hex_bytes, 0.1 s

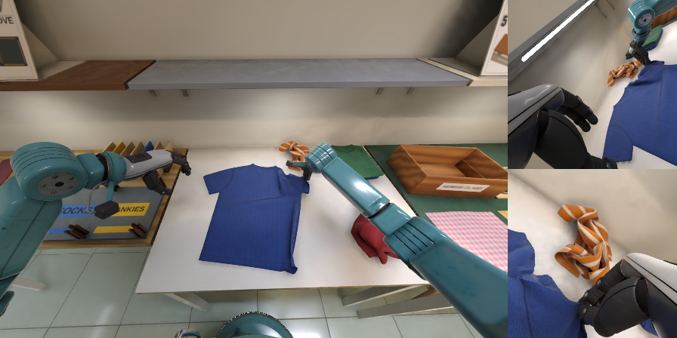R 217 528 467, -1 100 -1, 36 1 93, 0, tips 19 42 122, 23 52 126, 5 43 124. L -206 346 292, 15 96 22, -56 26 -79, 52, tips 15 -13 125, 21 -81 125, 4 -80 125. Base. Head -1 46. Camera 1341, 0 72 70, 100 0 0

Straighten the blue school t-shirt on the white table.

813848804800800800FFF800800800800800800800800800800800800800800800743800800800800800800800800800800800800800800
